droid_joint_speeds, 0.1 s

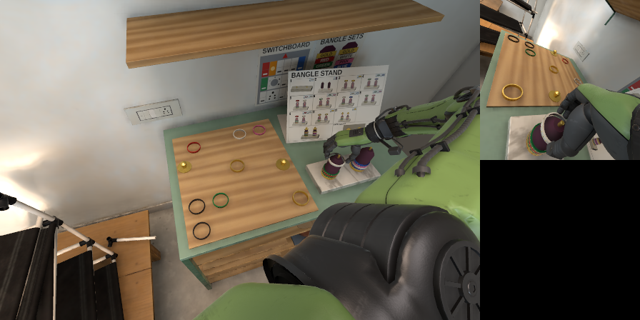R joints -57 89 60 49 62, 285 -608 128, 1 0 -100, 84 54 1, 54, tips 14 11 125, 21 80 126, 4 79 126, -13 73 121. Torso joints 782. Base. Head -37 53. Camera 110 -45 749, 48 -36 -80, -60 -80 0

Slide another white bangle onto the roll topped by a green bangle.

[0.06, -0.10, 0.09, -0.29, 0.20, 0.60, 0.000, 0.000, 0.000, 0.000, 0.000, 0.000, 0.000, 0.000, 0.000, 0.000, 0.000, 0.000, 0.000, 0.000, 0.000, 0.00, 0.00, 0.00]
